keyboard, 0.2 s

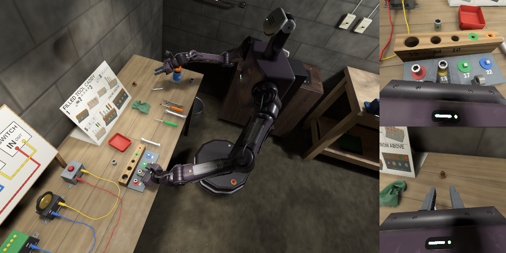R -114 960 1181, -83 56 -1, -1 1 100, 30. L -131 1063 475, -70 59 39, 48 0 87, 19. Base. Camera 1100, 10 79 60, 99 -13 0

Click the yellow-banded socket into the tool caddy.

L> d1 f1 z10
